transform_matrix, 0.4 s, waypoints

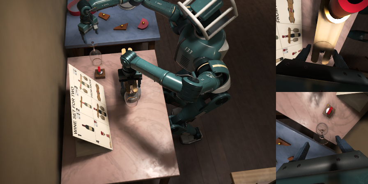R 608 -239 236, 0 -1 -100, 76 65 -1, 88. L 442 157 241, -1 0 -100, -100 8 1, 71. Base. Camera 537 874 1291, -10 -54 -84, -98 20 -1
right matrix: -0.647 0.762 -0.005 0.608 0.762 0.647 -0.005 -0.239 -0.001 -0.007 -1.000 0.236; gripper: 0.088
left matrix: -0.078 -0.997 -0.010 0.442 -0.997 0.078 0.000 0.157 0.001 0.010 -1.000 0.241; gripper: 0.071
base: 0.000 0.000 0.000

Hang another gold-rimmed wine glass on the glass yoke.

right matrix: -0.647 0.762 -0.005 0.607 0.762 0.647 -0.005 -0.242 0.000 -0.007 -1.000 0.185
left matrix: -0.077 -0.997 -0.011 0.442 -0.997 0.077 0.000 0.157 0.001 0.011 -1.000 0.250; gripper: 0.086
